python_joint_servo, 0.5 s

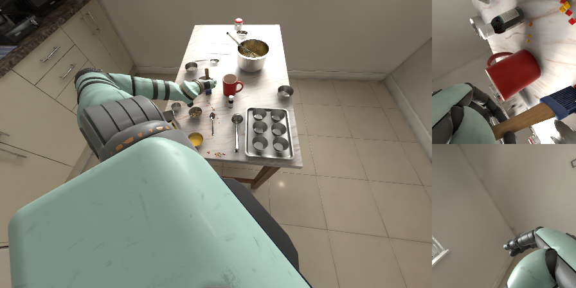R joints 121 51 -76 111 -152 79 -34, 496 55 1396, 50 83 -25, 85 -53 -8, 81, tips 13 -10 103, 18 89 104, 3 90 105. L joints -18 76 -13 105 -22 -38 45, 401 585 913, 46 80 -38, -85 52 5, 6, tips 15 -26 90, 15 -51 92, 5 -37 54. Torso joints 306. Head 52 60. Camera 66 55 1416, 25 39 -89, 78 -62 -5
right.servo_j([2.120, 0.899, -1.321, 1.943, -2.645, 1.376, -0.600])
right.gripper.move(0.081)
right.move_thumb(0.013, -0.010, 0.103)
right.move_index(0.018, 0.089, 0.104)
right.move_middle(0.003, 0.090, 0.105)
left.servo_j([-0.316, 1.329, -0.232, 1.829, -0.391, -0.666, 0.787])
left.gripper.move(0.006)
left.move_thumb(0.015, -0.026, 0.090)
left.move_index(0.015, -0.051, 0.092)
left.move_middle(0.005, -0.037, 0.054)
torso.move(0.306)
head.move(0.900, 1.052)

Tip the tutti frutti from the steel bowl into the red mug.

right.servo_j([2.117, 0.897, -1.323, 1.943, -2.648, 1.374, -0.598])
left.servo_j([-0.408, 1.268, -0.219, 2.041, -0.299, -0.925, 0.754])
left.gripper.move(0.000)
left.move_thumb(0.016, -0.030, 0.089)
left.move_index(0.016, -0.047, 0.090)
torso.move(0.307)
head.move(0.899, 1.050)
